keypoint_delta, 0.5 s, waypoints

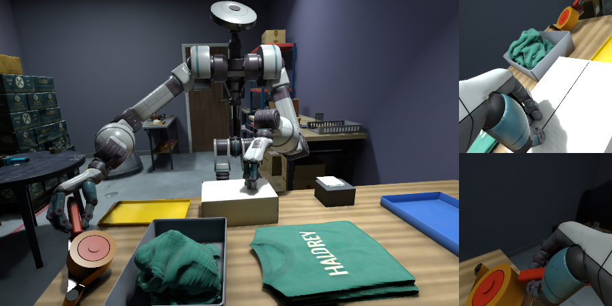R -432 354 614, 21 82 -53, -74 -22 -64, 16, tips 21 41 153, 30 77 154, 6 78 154. L 77 348 868, -1 100 -2, 38 2 93, 14, tips 22 -41 153, 30 -75 154, 6 -75 155. Base. Camera 473, -1 26 97, 100 3 0

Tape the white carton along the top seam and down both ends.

R496462462477517526512521536t504527489i500484494m500489496 L500510502502501503498501495t500504502i500498500m500500500 B500500500
